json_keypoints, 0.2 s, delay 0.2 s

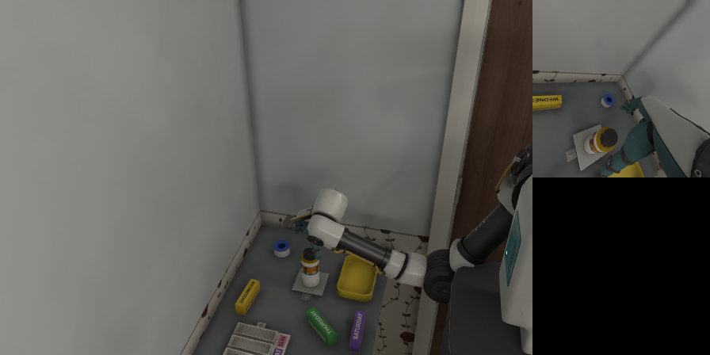R 514 -295 965, 0 0 -100, 63 -78 0, 96, tips 15 -12 123, 23 105 124, 6 106 125, -10 41 66, -21 39 60. Base. Camera 232 737 1932, 29 -77 -57, -95 -31 -7
{"arm": {"points": [513.4, -294.3, 1085.1, 477.1, -249.4, 964.9, 549.9, -339.7, 965.2], "thumb": [15.1, -12.0, 123.1], "index": [23.2, 105.0, 124.4], "middle": [6.1, 106.1, 125.3], "ring": [-9.7, 40.5, 66.4], "little": [-21.5, 38.9, 59.5]}, "base": [0.0, 0.0, 0.000]}

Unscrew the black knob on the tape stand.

{"arm": {"points": [513.0, -295.7, 1082.7, 493.8, -259.1, 962.8, 532.1, -332.0, 962.7], "thumb": [15.1, 9.6, 124.3], "index": [23.8, 81.6, 125.5], "middle": [6.1, 85.2, 125.3], "ring": [-9.7, 40.7, 66.5], "little": [-20.5, 38.5, 60.1]}, "base": [0.0, 0.1, 0.000]}
